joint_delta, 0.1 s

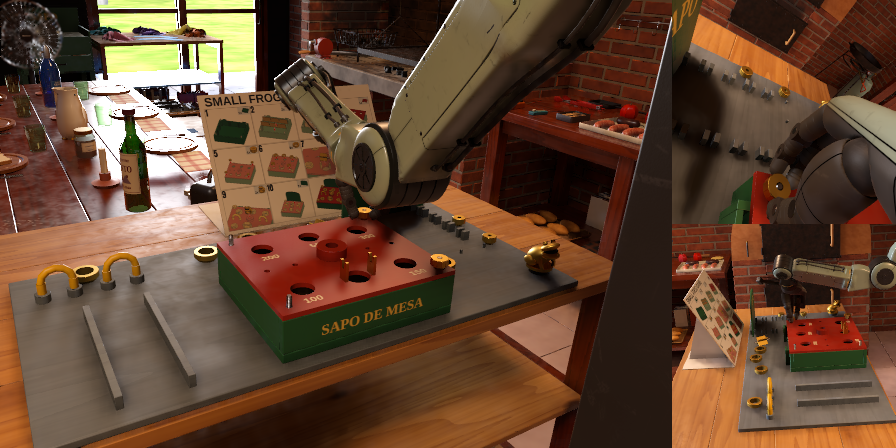R joints -7 36 65 -38 -108 95, 691 -47 111, 1 0 -100, -13 -99 0, 19, tips 15 36 148, 30 76 149, 7 72 148, -13 52 67. Torso joints 830. Base. Camera -285 308 522, 88 -27 -39, -28 -96 3

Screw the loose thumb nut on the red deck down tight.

R504442603501569325501t500501500i500501500m500501500r500500500 B500500500
